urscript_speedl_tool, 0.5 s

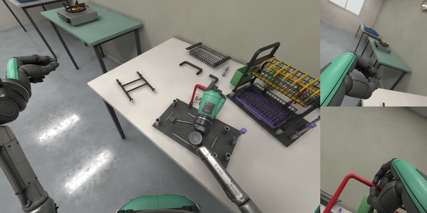R 210 384 401, 41 29 86, 17 -96 24, 0, tips 18 38 106, 18 57 108, 6 44 65, -10 41 59, -22 38 54. L -322 240 361, 39 37 85, 86 19 -47, 0, tips 16 -45 121, 24 -54 125, 6 -52 124, -9 -40 58, -21 -37 54. Base. Head -3 45. Camera 546, 0 78 63, 100 -1 0

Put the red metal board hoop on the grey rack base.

speedl(in_tool([-0.001, -0.036, 0.011, 0.01, 0.00, -0.01]), a=5) # right
rq_move(254) # right
set_thumb([0.000, 0.000, 0.000]) # right
set_index([0.000, 0.000, 0.000]) # right
set_middle([0.000, 0.000, 0.000]) # right
set_ring([0.000, 0.000, 0.000]) # right
set_little([0.000, 0.000, 0.000]) # right
speedl(in_tool([0.000, 0.000, 0.000, 0.00, 0.00, 0.00]), a=5) # left
rq_move(255) # left
set_thumb([0.000, 0.000, 0.000]) # left
set_index([0.000, 0.000, 0.000]) # left
set_middle([0.000, 0.000, 0.000]) # left
set_ring([0.000, 0.000, 0.000]) # left
set_little([0.000, 0.000, 0.000]) # left
set_base([0.000, 0.000, 0.000])
set_head([0.00, 0.00])
